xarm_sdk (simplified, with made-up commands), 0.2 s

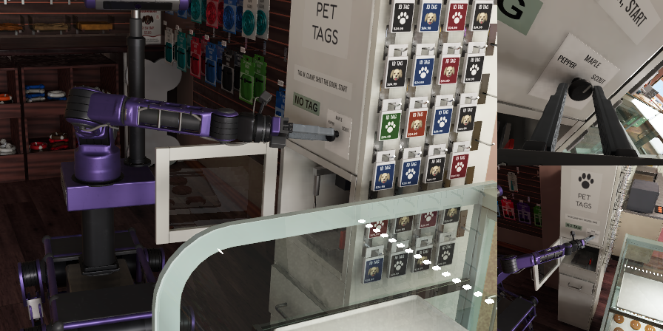R 602 471 1220, 28 96 -7, 82 -20 53, 34. Camera 1954 -213 1634, -89 32 -32, 33 94 4
arm.set_servo_cartesian([601.7, 471.2, 1220.0, 97.1, -57.6, 158.0])
arm.set_gripper_position(363)

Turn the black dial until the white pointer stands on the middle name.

arm.set_servo_cartesian([601.7, 471.2, 1220.0, 97.0, -57.4, 158.0])
arm.set_gripper_position(515)
